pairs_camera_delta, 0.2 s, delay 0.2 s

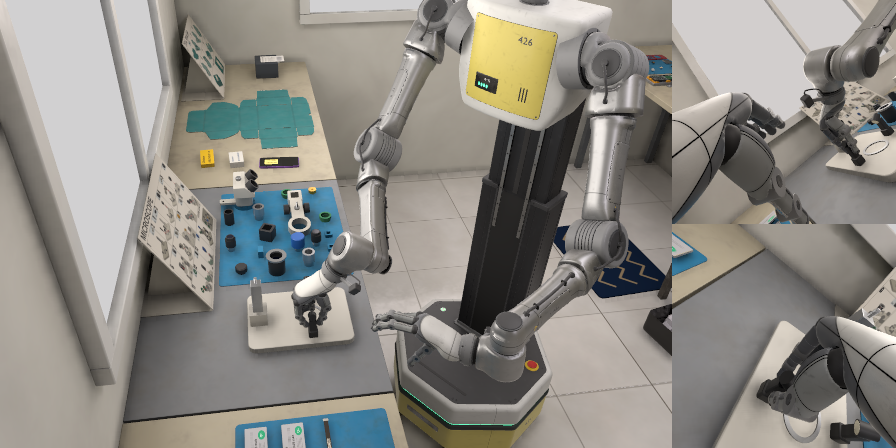R -61 245 1485, 4 80 60, -99 10 -7, 9, tips 16 32 134, 17 65 136, 7 49 68, -11 46 61. L 133 252 1289, -70 37 61, 61 75 24, 104, tips 9 10 133, 25 -112 135, 6 -113 135, -11 -113 131. Base. Camera 1891, 1 -81 -59

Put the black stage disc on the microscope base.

R: position x=+1 y=-25 z=-17 grip=+10 thumb thumb_x=-1 thumb_y=-7 thumb_z=+0 index index_x=-1 index_y=+8 index_z=+0 middle middle_x=+0 middle_y=-1 middle_z=+7 ring ring_x=+0 ring_y=-1 ring_z=+6 | L: position x=+0 y=+0 z=+0 rotation rx=-0.1 ry=+0.0 rz=-0.1 thumb thumb_x=+0 thumb_y=+0 thumb_z=+0 middle middle_x=+0 middle_y=+0 middle_z=+0 | base forward=+0 left=+0 turn_left=+0.0
